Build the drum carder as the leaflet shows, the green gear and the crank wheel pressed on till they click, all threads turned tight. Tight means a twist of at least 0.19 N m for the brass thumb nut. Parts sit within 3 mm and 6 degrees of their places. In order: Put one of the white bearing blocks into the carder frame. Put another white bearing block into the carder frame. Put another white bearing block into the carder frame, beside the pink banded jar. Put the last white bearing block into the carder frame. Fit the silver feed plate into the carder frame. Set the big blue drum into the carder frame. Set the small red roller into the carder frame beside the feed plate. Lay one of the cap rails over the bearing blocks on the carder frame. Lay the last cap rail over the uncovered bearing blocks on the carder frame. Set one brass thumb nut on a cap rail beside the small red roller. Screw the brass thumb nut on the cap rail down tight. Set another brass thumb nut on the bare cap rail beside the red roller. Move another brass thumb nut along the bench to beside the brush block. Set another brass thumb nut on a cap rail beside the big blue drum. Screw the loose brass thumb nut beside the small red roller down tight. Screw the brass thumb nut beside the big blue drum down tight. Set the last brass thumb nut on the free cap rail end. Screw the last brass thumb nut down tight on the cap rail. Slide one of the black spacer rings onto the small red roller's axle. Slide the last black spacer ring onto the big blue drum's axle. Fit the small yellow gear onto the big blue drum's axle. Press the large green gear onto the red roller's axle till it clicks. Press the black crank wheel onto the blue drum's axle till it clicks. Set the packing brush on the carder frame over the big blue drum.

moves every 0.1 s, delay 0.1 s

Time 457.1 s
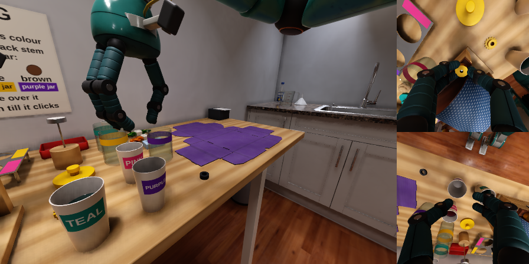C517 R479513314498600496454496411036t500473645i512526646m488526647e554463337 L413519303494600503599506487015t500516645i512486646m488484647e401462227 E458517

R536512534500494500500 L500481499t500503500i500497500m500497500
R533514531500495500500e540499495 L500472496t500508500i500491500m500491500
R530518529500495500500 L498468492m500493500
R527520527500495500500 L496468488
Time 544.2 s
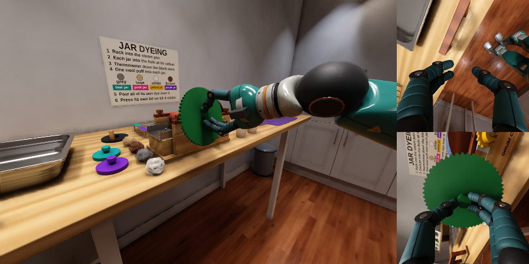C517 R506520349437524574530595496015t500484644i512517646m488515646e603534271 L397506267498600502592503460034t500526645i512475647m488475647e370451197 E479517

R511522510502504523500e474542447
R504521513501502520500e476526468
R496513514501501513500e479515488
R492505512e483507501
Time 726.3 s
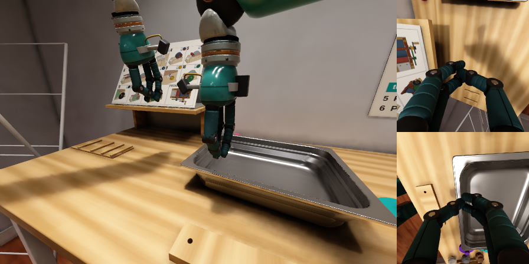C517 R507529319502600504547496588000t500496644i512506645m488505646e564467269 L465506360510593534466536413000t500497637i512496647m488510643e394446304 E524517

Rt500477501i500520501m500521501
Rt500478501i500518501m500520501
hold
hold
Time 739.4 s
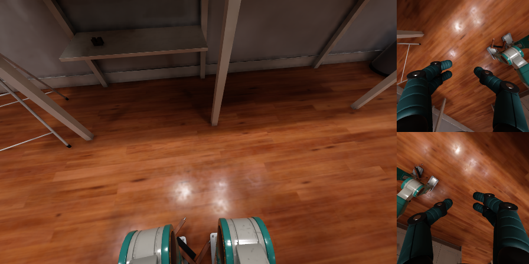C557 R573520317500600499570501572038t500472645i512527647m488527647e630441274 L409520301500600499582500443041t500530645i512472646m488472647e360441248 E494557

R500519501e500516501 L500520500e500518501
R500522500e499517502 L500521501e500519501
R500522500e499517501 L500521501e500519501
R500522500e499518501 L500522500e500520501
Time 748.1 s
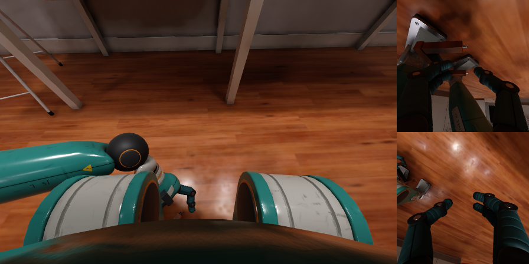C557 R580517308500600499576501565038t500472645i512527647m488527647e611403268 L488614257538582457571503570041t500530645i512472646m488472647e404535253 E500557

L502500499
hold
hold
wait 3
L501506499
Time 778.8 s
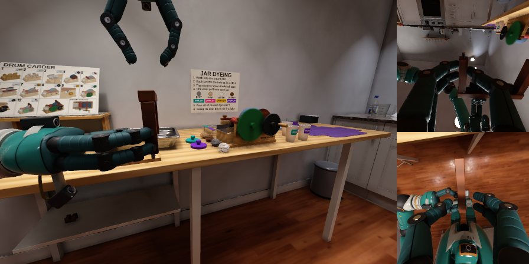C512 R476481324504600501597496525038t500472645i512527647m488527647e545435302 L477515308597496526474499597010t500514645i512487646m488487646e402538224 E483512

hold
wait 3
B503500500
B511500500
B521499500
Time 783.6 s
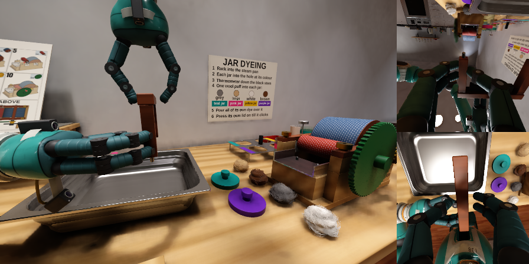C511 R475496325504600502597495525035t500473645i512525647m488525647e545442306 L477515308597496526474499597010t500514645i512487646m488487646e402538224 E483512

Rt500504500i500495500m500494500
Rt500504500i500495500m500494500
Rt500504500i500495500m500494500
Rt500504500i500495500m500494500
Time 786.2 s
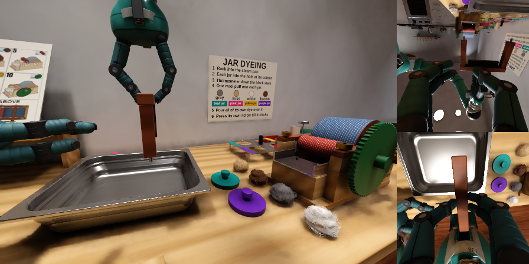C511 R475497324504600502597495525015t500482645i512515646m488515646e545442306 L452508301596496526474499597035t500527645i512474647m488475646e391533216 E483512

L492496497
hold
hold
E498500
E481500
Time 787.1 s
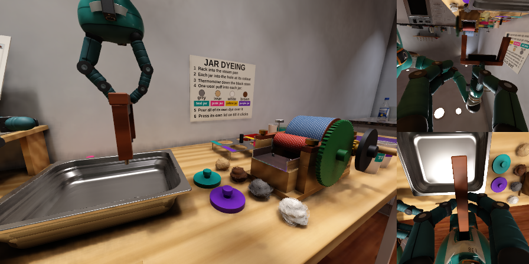C511 R451497315504600503587495550015t500482645i512515646m488515646e524442316 L434507286586496551449499586035t500527645i512474647m488475646e399532187 E467512

E434500
hold
hold
hold
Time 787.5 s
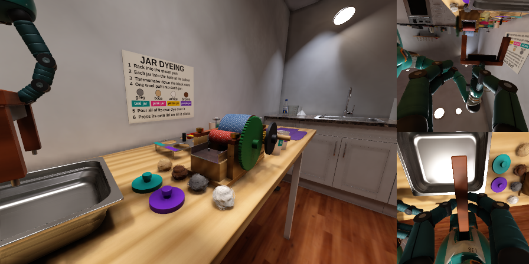C511 R435496303503600504573495568015t500482645i512515646m488515646e505442320 L424507271573496568432499573035t500527645i512474647m488475646e411532167 E455512

hold
hold
hold
R517497515
R535494531500499500500
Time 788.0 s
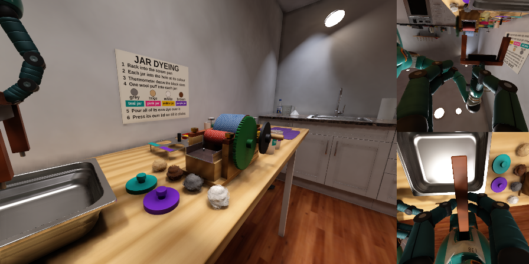C511 R434496303503600504573495569015t500482645i512515646m488515646e507442322 L424507270572496569431499572035t500527645i512474647m488475646e412532166 E454512

R544492539 L501500501
R544492538500499500500
R542492537500499500500e546498519
R541492536500499500500e545497515
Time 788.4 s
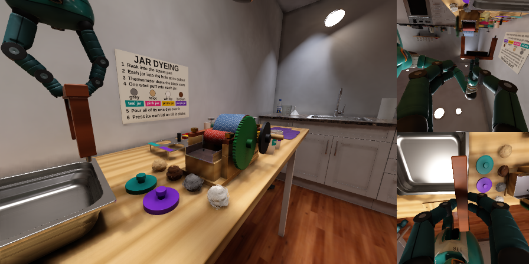C511 R453493319502600504572496569015t500482645i512515646m488515646e527441332 L424507270572496569431499572035t500527645i512474647m488475646e412532166 E454512

R542493537500499500500e544499512
R542493538499498500500e543501509
R542492537
R541493536500499499500
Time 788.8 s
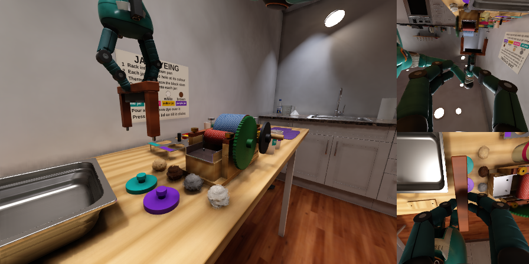C511 R471490335501600503570497571015t500482645i512515646m488515646e547442336 L424507270572496569431499572035t500527645i512474647m488475646e412532166 E454512

R541493537500499499500
R541492538500499500500
R542492537500499500500
R542493537i500476488m500475489
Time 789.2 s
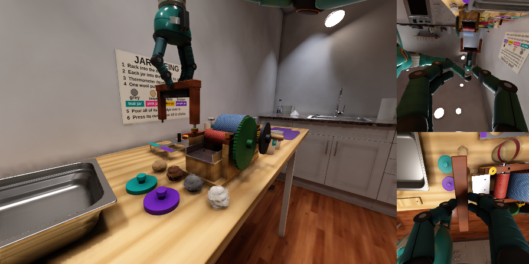C511 R491487353502600502569497572015t500482645i512515646m488515646e562443336 L424507270572496569431499572035t500527645i512474647m488475646e412532166 E454512

R541492537500498500500e528499495
R541493537
R541493536
R541494537501499500500
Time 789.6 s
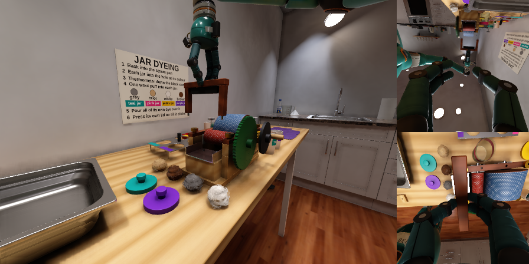C511 R507483367502600502568497573015t500482645i512515646m488515647e573444334 L424507270572496569431500572035t500527645i512474647m488475646e412532166 E454512

R541497537
R540499535500499500500
R537503533
R533509531500499500500
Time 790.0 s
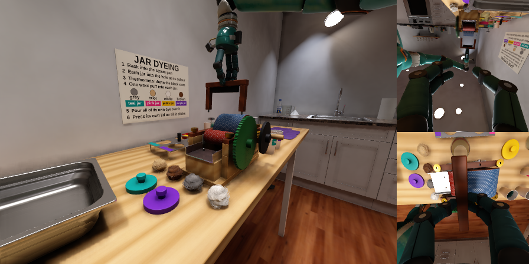C511 R525482382501600502567498574015t500482645i512515646m488515647e579445333 L424507270572496569431499572035t500527645i512474647m488475646e412532166 E454512

R525522523
R515532514501499500500
R507529506
R502520502
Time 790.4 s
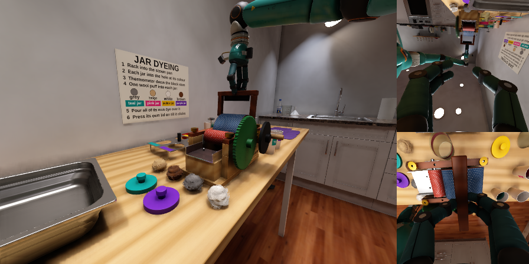C511 R535493391501600502566497575015t500482645i512515646m488515647e582449333 L424507270572496569431500572035t500527645i512474647m488475646e412532166 E454512

R499510500
R499505500
hold
hold
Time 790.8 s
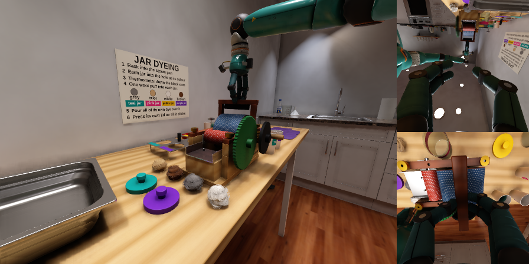C511 R535497391501600503566497575015t500482645i512515646m488515647e582450333 L424507270572496569431499572035t500527645i512474647m488475646e412532166 E454512

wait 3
R498500501500500499500
R497500502500500498500
R496501502500499498500
R496501502500499498500
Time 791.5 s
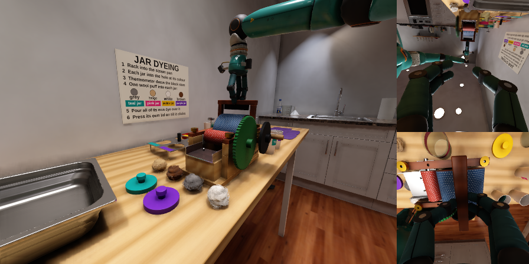C511 R534497392503600503566496575015t500482645i512515646m488515647e580450334 L424507270572496569431499572035t500527645i512474647m488475646e412532166 E454512

R498500502
hold
hold
hold
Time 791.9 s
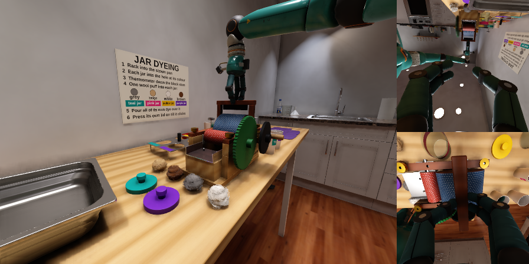C511 R533497392504600503565495576015t500482645i512515646m488515647e579450334 L424507270572496569431499572035t500527645i512474647m488475646e412532166 E454512

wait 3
R500500500500500501500
R500501501
R500500501501500501500
R499500500
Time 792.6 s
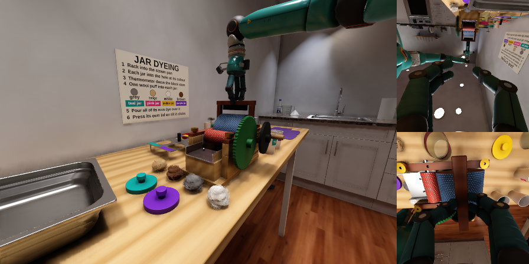C511 R533498392503600503565495576015t500482645i512515646m488515647e580450334 L424507270572496569431499572035t500527645i512474647m488475646e412532166 E454512

R500500500500500500500
R500500500
hold
hold
R501499500499500501500
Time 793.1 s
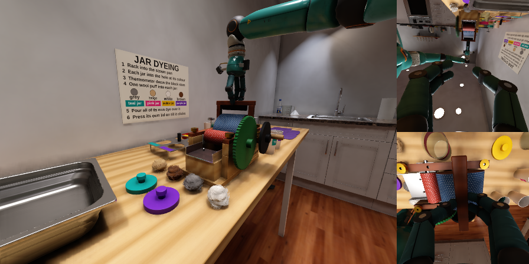C511 R533498392503600503565495576015t500482645i512515646m488515647e580450334 L424507270572496569431499572035t500527645i512474647m488475646e412532166 E454512

R501499500498500501500e499497499
R501500500
hold
hold
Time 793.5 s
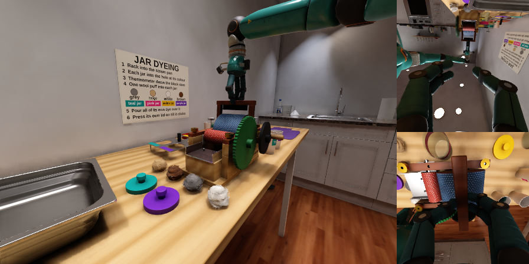C511 R534498392502600501565497576015t500482645i512515646m488515647e579449334 L424507270572496569431499572035t500527645i512474647m488475646e412532166 E454512

hold
hold
R499500499503500499500
R499500498505500499500
R499499498504500499500
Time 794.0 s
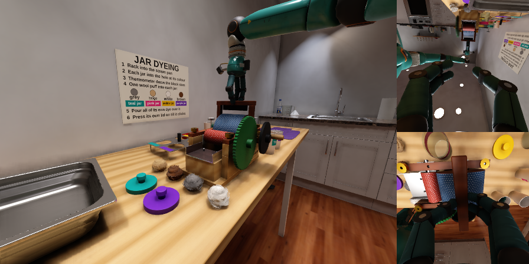C511 R533498392503600504565495576015t500482645i512515646m488515647e581449333 L424507270572496569431500572035t500527645i512474647m488475646e412532166 E454512

hold
hold
hold
hold
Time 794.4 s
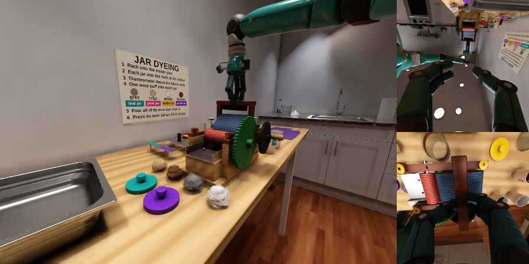C511 R533498392504600506565493576015t500482645i512515646m488515647e581449333 L424507270572496569431499572035t500527645i512474647m488475646e412532166 E454512

hold
hold
R501499502497500501500
R502499503494500502500
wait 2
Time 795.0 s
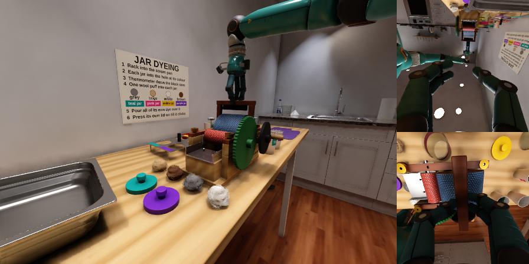C511 R534497393502600501565498576015t500482645i512515646m488515647e579450334 L424507270572496569431499572035t500527645i512474647m488475646e412532166 E454512

hold
hold
hold
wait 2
R500500500501500499500
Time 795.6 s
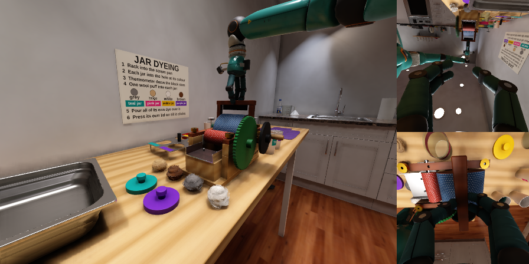C511 R534497393502600501565498576015t500482645i512515646m488515647e579449334 L424507270572496569431499572035t500527645i512474647m488475646e412532166 E454512

R499500499502500499500
hold
R500500500
hold
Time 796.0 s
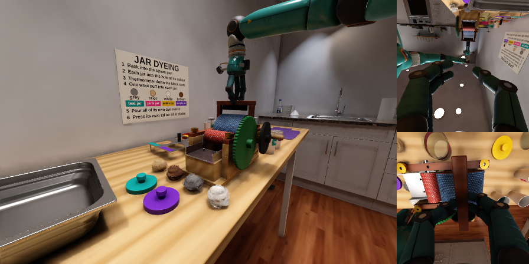C511 R533498392503600503565496576015t500482645i512515646m488515647e580449334 L424507270572496569431499572035t500527645i512474647m488475646e412532166 E454512

hold
hold
R500500499503500500500
R500501498505500500500
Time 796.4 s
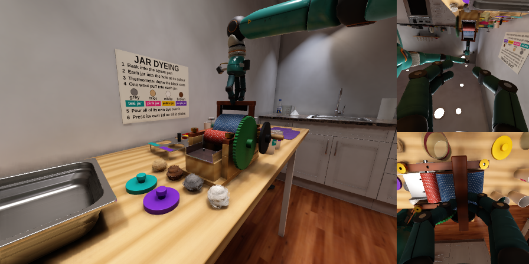C511 R533498392503600504565495576015t500482645i512515646m488515647e580449334 L424507270572496569431500572035t500527645i512474647m488475646e412532166 E454512

R501500499504500500500
hold
hold
hold
hold
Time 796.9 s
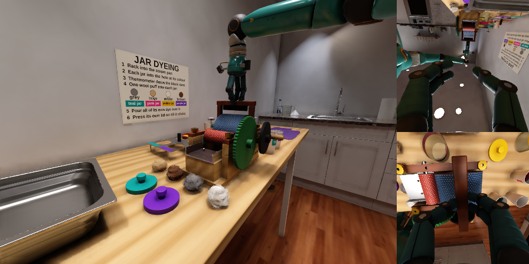C511 R534498392503600508565492575015t500482645i512515646m488515647e582449333 L424507270572496569431499572035t500527645i512474647m488475646e412532166 E454512

Rt500528486i500475487
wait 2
R500500499498500501500
R500499499496500502500
R500499500496500502500
hold
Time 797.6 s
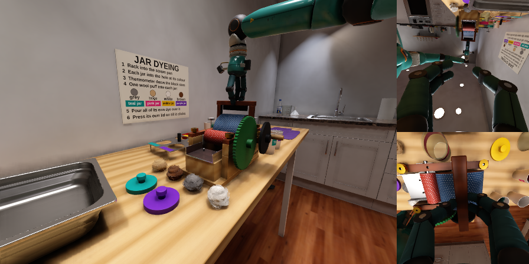C511 R534498392501600504565496576015t500482645i512514646m488515647e581449333 L424507270572496569431499572035t500527645i512474647m488475646e412532166 E454512

R500500500
hold
hold
hold
hold
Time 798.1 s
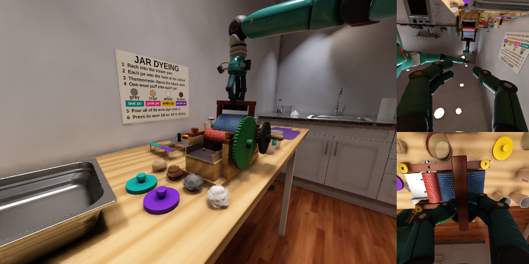C511 R534498392501600503565497576015t500482645i512514646m488515647e581449333 L424507270572496569431499572035t500527645i512474647m488475646e412532166 E454512

hold
R500499501499500499500
R500499502498500498500
hold
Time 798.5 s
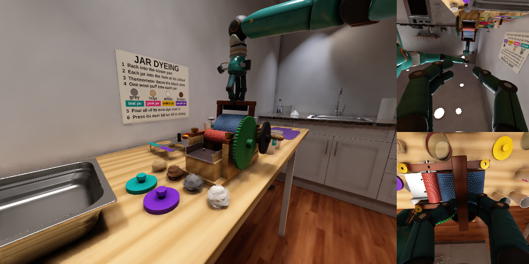C511 R534497392502600502565497576015t500482645i512514646m488515647e580450334 L424507270572496569431499572035t500527645i512474647m488475646e412532166 E454512

hold
hold
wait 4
R500502500
R500503500
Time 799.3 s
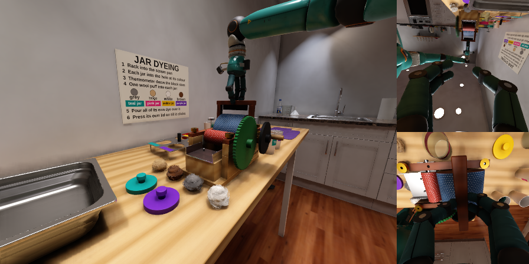C511 R534498392503600501565497576015t500482645i512514646m488515647e579450334 L424507270572496569431499572035t500527645i512474647m488475646e412532166 E454512

R500504500
R500504500
R500503500
hold
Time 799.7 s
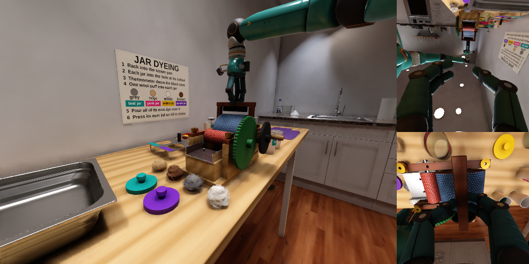C511 R534499392503600501565497576015t500482645i512514646m488515647e579450334 L424507270572496569431499572035t500527645i512474647m488475646e412532166 E454512

hold
R500503500
R500505500
hold
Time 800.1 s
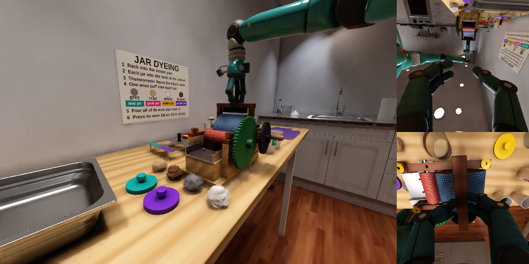C511 R534501392503600501565497576015t500482645i512514646m488514647e580450334 L424507270572496569431499572035t500527645i512474647m488475646e412532166 E454512

R500501500
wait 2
Rt500515494i500487494m500487495
Rt500501500i500499500m500499500
Rt500499500i500501500m500501500
R500499500t500498500i500503500m500503500
R500490499t500497500i500504500m500504500
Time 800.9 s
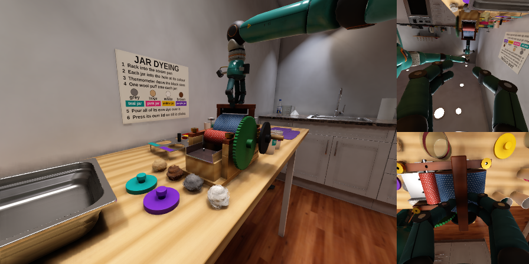C511 R534501392503600501565497576020t500479645i512516646m488516647e580450334 L424507270572496569431500572035t500527645i512474647m488475646e412532166 E454512

R498478495t500495500i500508500m500508500
R492472483t500494500
R487471471t500498500i500505500
R483472463
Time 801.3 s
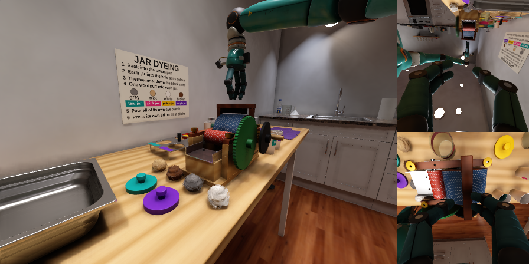C511 R530490386503600502565497576032t500474645i512523647m488524647e581447333 L424507270572496569431499572035t500527645i512474647m488475646e412532166 E454512

R481475459499500500500
R479477457
R480479459499500501500e502490497
R488487473
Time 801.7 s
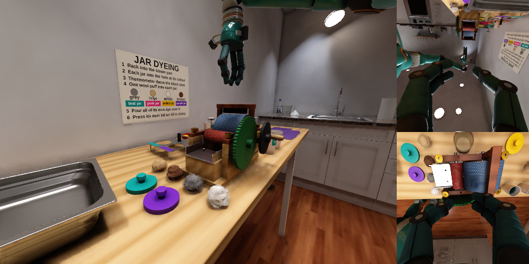C511 R521480368502600501565498576032t500475645i512524647m488524647e582444331 L424507270572496569431499572035t500527645i512474647m488475646e412532166 E454512

R497496491
hold
R500500501
hold
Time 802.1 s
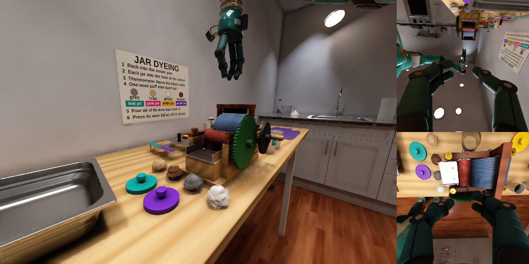C511 R521479366502600501565498576032t500475645i512524647m488524647e582443331 L424507270572496569431500572035t500527645i512474647m488475646e412532166 E454512

hold
hold
hold
hold
